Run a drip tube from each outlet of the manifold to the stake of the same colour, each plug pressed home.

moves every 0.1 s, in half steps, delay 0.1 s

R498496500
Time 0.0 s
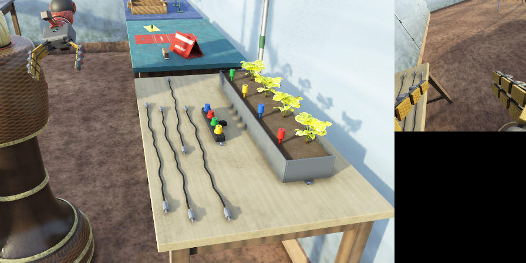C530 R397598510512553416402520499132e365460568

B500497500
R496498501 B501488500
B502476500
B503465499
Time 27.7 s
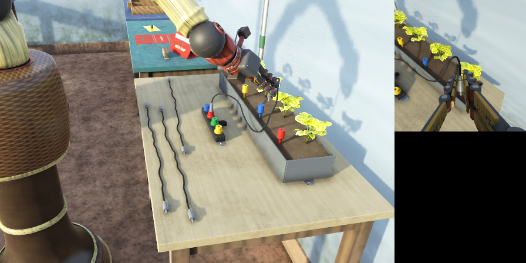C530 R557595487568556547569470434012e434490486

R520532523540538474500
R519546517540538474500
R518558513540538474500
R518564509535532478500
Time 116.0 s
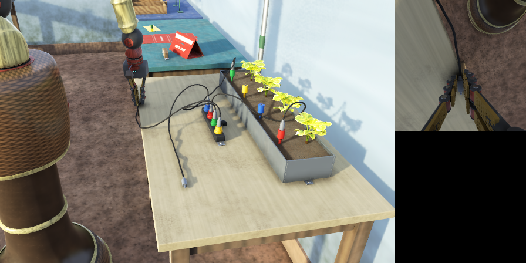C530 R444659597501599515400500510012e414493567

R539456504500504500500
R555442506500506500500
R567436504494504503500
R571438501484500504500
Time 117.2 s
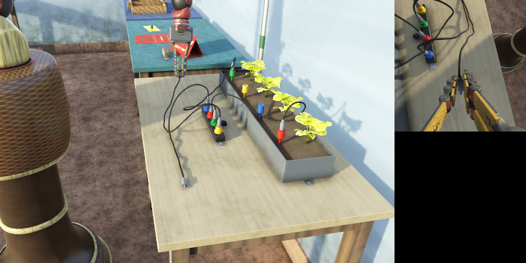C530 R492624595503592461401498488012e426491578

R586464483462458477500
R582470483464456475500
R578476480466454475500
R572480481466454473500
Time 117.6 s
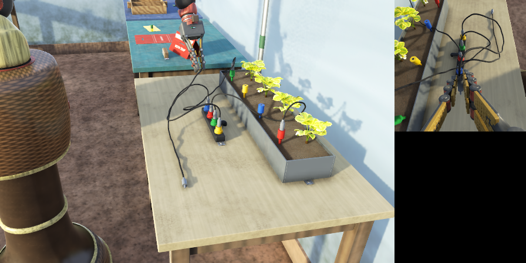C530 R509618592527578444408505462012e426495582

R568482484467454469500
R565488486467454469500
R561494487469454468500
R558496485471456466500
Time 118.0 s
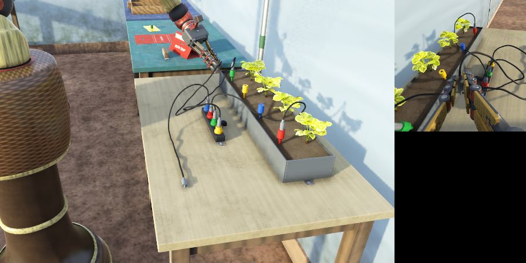C530 R524615589561554442427509432012e427500584

R556500483471456466500
R554504486470454464500
R549510489473458466500
R543514487475464471500
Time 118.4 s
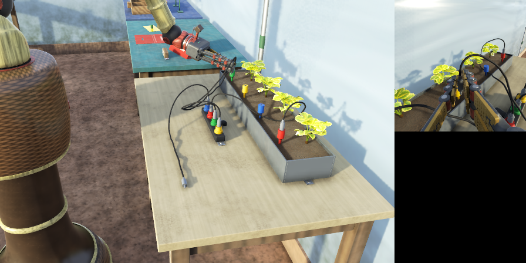C530 R539615586590519460458506409012e433514581

R535516489483472478500
R529516490490484485500
R523514490495492493500
R515510494498498498500
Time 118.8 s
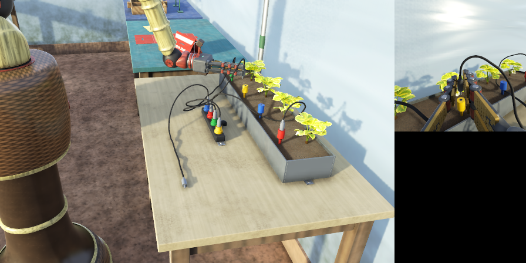C530 R547618585596503474474501403012e438523577

R507506495
hold
hold
hold
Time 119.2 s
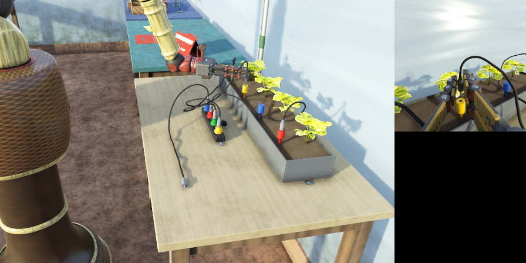C530 R549620584597502475475500403012e439526576

hold
hold
R498496500
R496496501
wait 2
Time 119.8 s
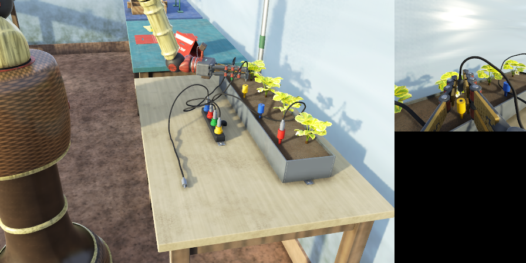C530 R549620584597502475475500403012e439526576

hold
R498498498
R498504498
R498508498
R496508501
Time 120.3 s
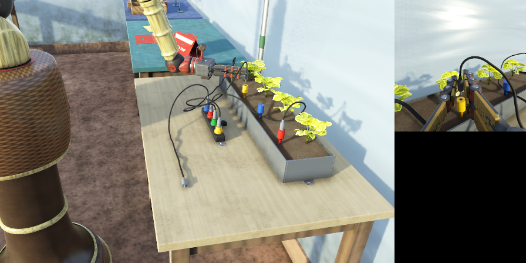C530 R549621584597502475475500403012e439527576

R496506501
R498506498
R502506498
R503506495
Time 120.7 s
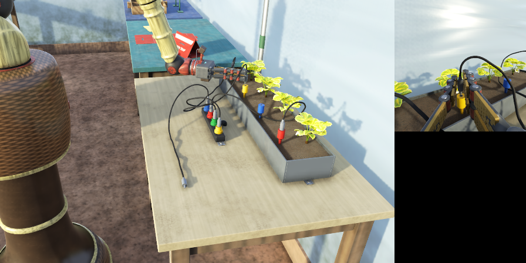C530 R549623584597502475475500403012e440529576

R503506495
R500506498
R498508498
R498496498
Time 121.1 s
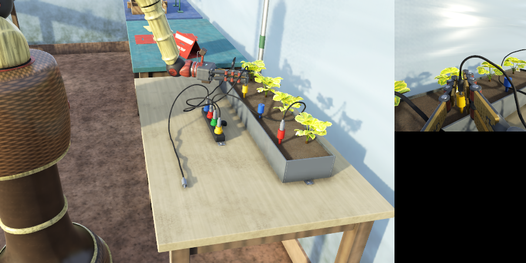C530 R549625584597501474474500403012e440531576

hold
hold
hold
hold
hold
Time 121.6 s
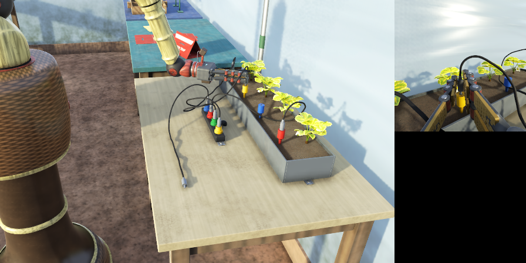C530 R550625584597502475475500403012e440531576

R498500498
R498504498
R496508499500500502500
R496512499
hold
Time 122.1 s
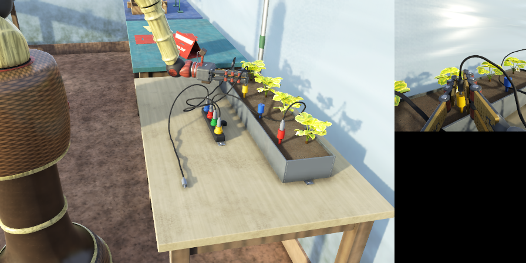C530 R549625584597501474474500403012e440531576

R496512499
hold
hold
R495520497501500506500
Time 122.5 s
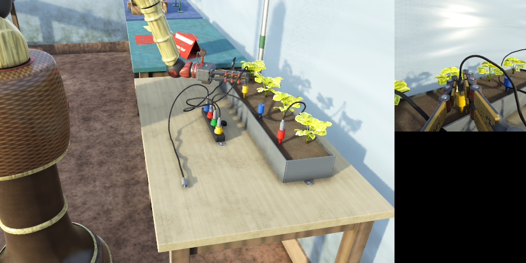C530 R549625584597501474474500403012e440532576

R495526495501500508500
R493534495500500510500
R493540495
R491544493502498512500
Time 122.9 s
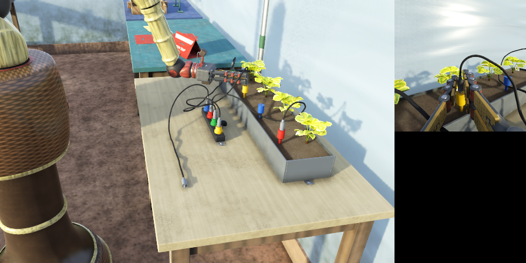C530 R549626584596501474474500404012e441534577

R491546493
R491546493
hold
hold
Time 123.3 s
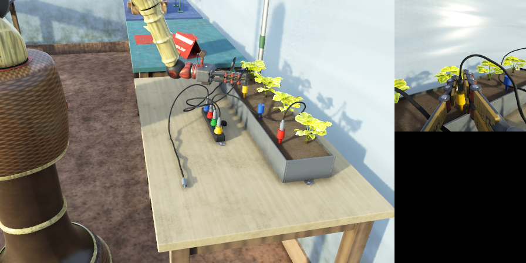C530 R549626584597501474474500403012e441535577

hold
R491548493
R491550491500500516500
R491550491
R489548492502498514500
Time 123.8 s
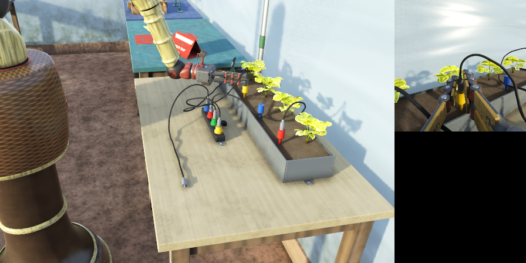C530 R549627584596501474474500404013e441535577

hold
hold
R489546492
R486550490500500516500
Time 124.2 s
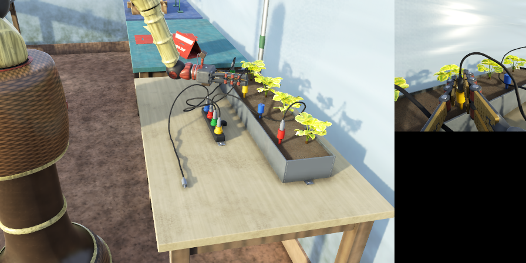C530 R549627584597502474474500403012e441535577

hold
hold
hold
hold
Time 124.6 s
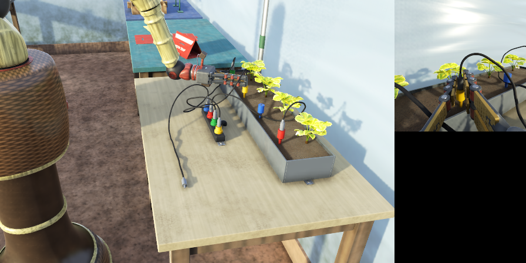C530 R549628584596503474474499403012e441535577

hold
R491542491502498512500
R491542493502498510500
R493530495503500506500
R497516496503500504500
R500500498502498502500
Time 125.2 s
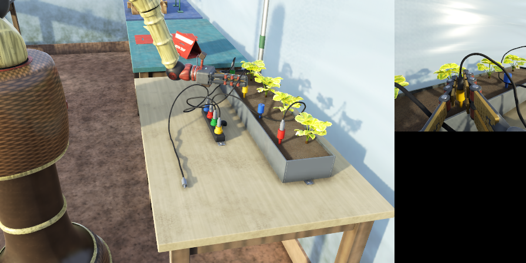C530 R549629584597501474474499403012e441536577

R500488498502498500500
R502486498
hold
hold
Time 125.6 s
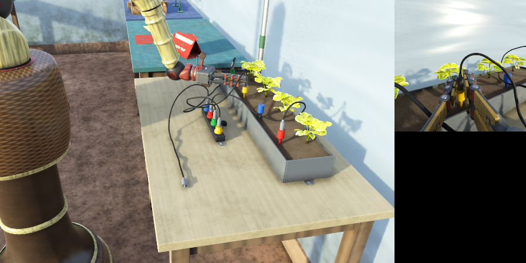C530 R549628584597502474474499403012e440534577

R500490498502500498510
R498494498502500498513
hold
hold
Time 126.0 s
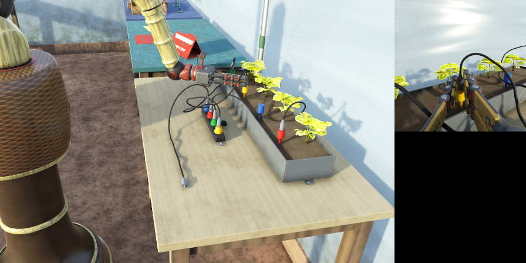C530 R549628584597502474474500403014e440534577

R498500498
hold
hold
R496496499
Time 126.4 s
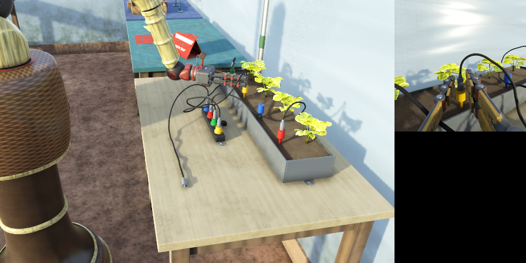C530 R549628584597501474474500403025e441534577

R482486503500498500500
R465476507
R447464508509498503500
R432458506517500504500
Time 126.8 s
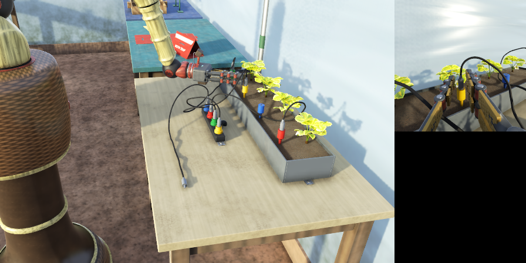C530 R542624585597503476476502403025e437527578

R430454503533504507500
R432462494550510511505
R441466485559516513500
R448472478559520513500
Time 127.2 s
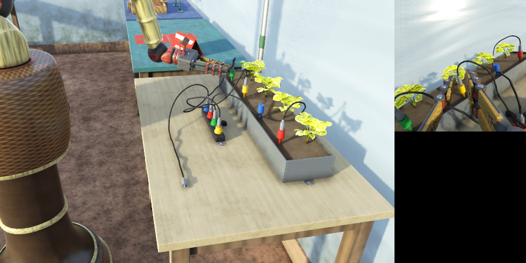C530 R529617585595516475471527408025e431513579

R453474473557524514500
R456478466557528514500
R462480461554532512500
R463484457552534512500
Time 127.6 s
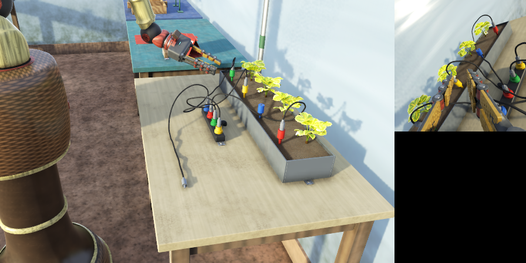C530 R519612579588537470453558433030e422494575

R467486454552536510500
R468486452550538511500
R470488448548542509500
R473490443546544507500
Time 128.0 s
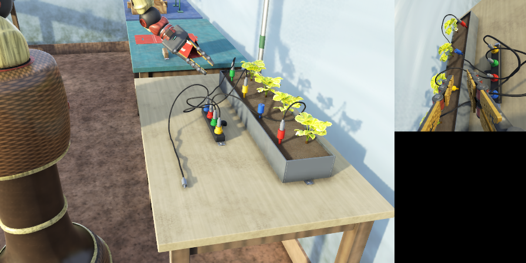C530 R512610570575556466435571474030e417482567

R475492443544546508500
R477494441541546506500
R477496439539548504500
R478496437537550502500
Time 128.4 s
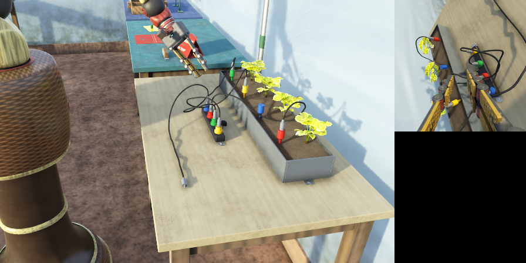C530 R506609557560571463431569520030e414473558

R480498434535552503500
R482502432533552503500
R482502432533552501500
R483504430530554499500
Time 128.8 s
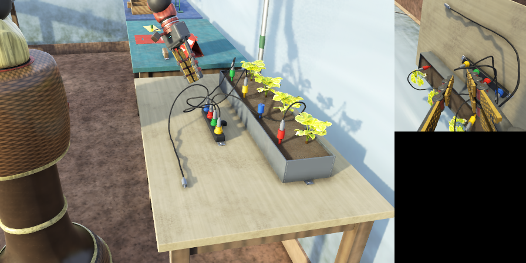C530 R503610543544582463446557562030e414469548

R483506428526554498500
R485508429526554498500
R485508427524556498500
R487510425522556497500
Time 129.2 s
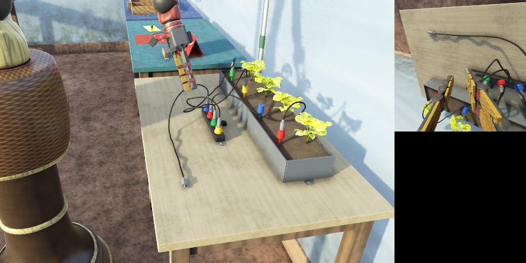C530 R500612527531589466479541589030e416467539

R489512427522556497500
R489514427520556497500
R489518425518556497500
R490520423517556495500
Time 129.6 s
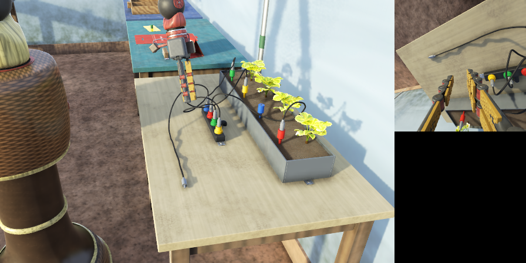C530 R498616509517594472525524594030e421469526

R490524423517558495500
R493526424516558496500
R493532424514556496500
R495534424514556496500
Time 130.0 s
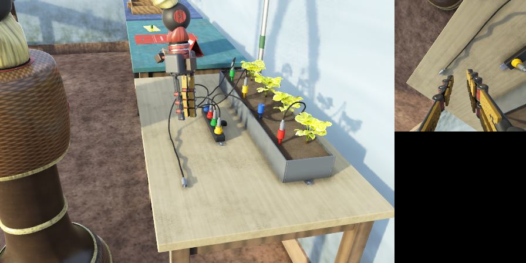C530 R497623491509597478563511577030e426474514

R495540424514556496500
R495548426512556496500
R495558430512554496500
R496566436512552496500
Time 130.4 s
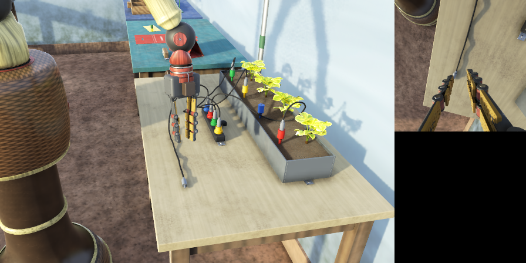C530 R497633477504599485587504548030e430481504

R496568448510546497500
R497564464506536497500
R497554480504520497500
R497542492502508498500
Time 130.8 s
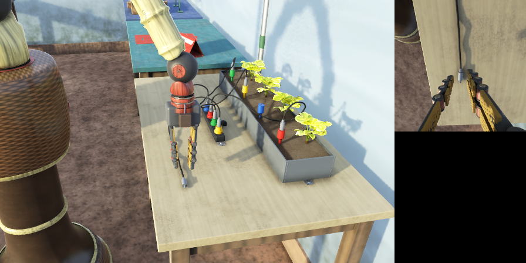C530 R497649466501600492598500518030e437496492

R497528496
R498514498
R498504500
hold
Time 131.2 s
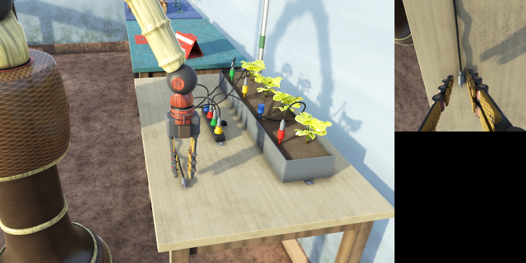C530 R497654465502600492599500517030e438500491

hold
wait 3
R496494503
Re514502500
hold
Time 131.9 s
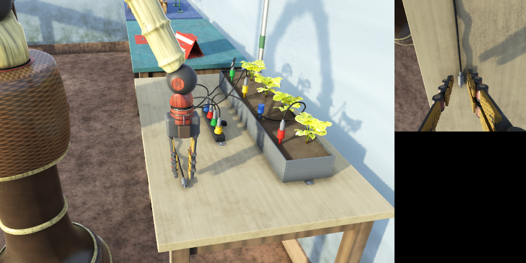C530 R497654466502600492598499517030e438500491

hold
hold
R498498500
R498500500500502500500
R498504500500504500500
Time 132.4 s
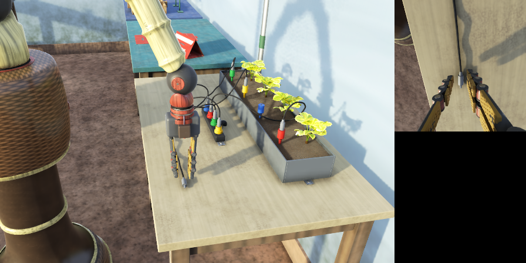C530 R497654466502600492599499517030e439500491

R498506502498504500500
R498508502498506500492
R498508502
R498506502500504500500
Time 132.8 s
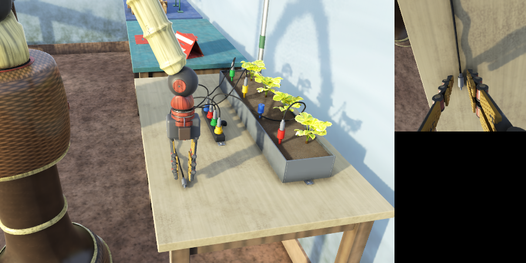C530 R497656466501600491599500514030e440501491

R498506500
R498506500
R496508501
R498506500
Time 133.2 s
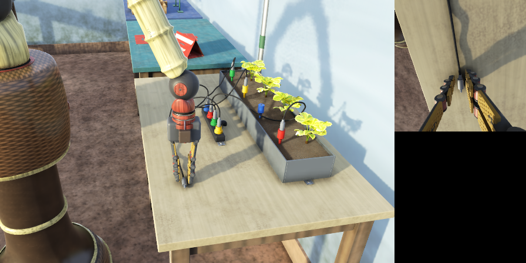C530 R497659466501600491599500512022e441503491

R498506500
R496496501
hold
R498496500
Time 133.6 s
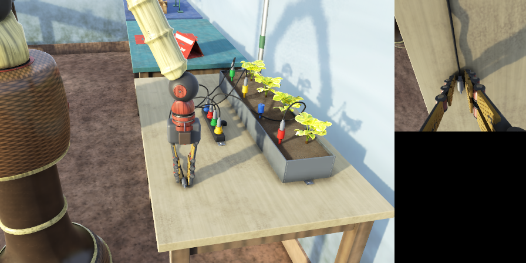C530 R497659466501600491599500512022e441504491

hold
hold
hold
R498496500500500500478
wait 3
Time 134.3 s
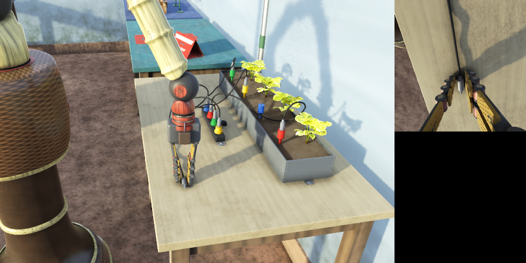C530 R497659466501600491599500512022e441504491

R498496500
hold
hold
hold
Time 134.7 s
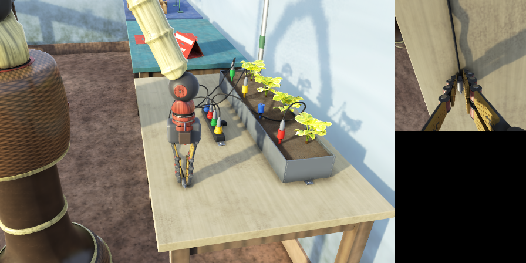C530 R497659466501600491599500512013e441504491

hold
hold
hold
hold
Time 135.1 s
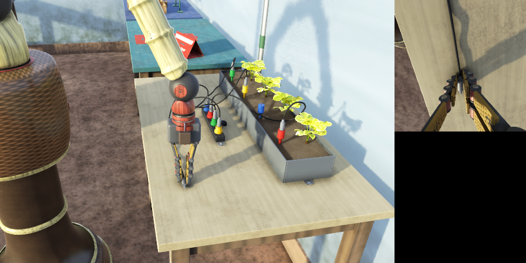C530 R497659466501600491599500512012e441504491

R498484500
R498466500
R501440504502500498500
R503418510504502497500
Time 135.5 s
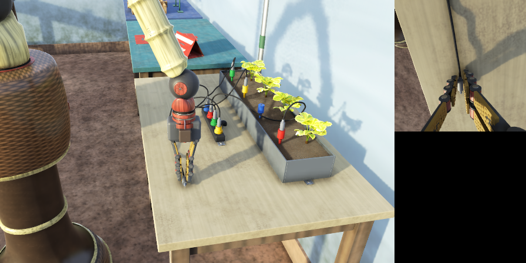C530 R498656466501600491599500512012e440501491

R513396516509508493500
R520388527514514488500
R532388538520518483500
R539396547525520480500
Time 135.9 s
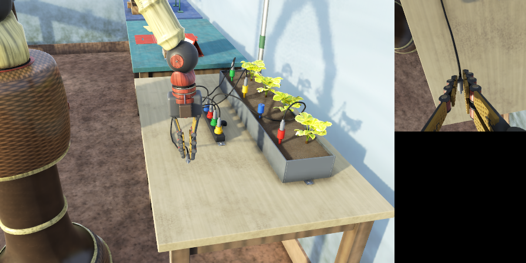C530 R501636470507600496600493507012e432487494

R549408555531520477500
R554422561537522476500
R556436564541522476500
R559446568542522473500
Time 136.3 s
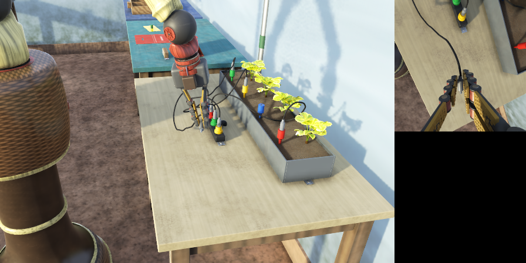C530 R511617481523596515597478488012e425476496

R559456570544522473500
R559466570547522475500
R561474570549520476500
R561480570551518476500
